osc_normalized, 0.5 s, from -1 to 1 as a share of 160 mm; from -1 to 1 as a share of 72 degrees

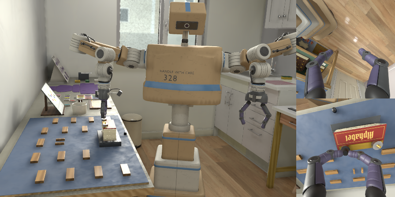R 282 -372 111, 0 0 -100, 99 14 0, 9, tips 0 -13 130, 0 13 130. L 344 316 151, 0 0 -100, 51 86 0, 68, tips 0 43 146, 0 -42 147. Base. Camera 1571 -21 518, -97 -10 -22, -11 99 3

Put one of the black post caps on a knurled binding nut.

[-0.002, -0.001, 0.000, 0.000, 0.000, 0.000, 0.70, 0.000, -0.083, 0.027, 0.000, 0.115, 0.046, 0.000, 0.000, 0.000, 0.000, 0.000, 0.000, -0.08, 0.000, 0.000, 0.000, 0.000, 0.000, 0.000, 0.000, 0.000, 0.000]
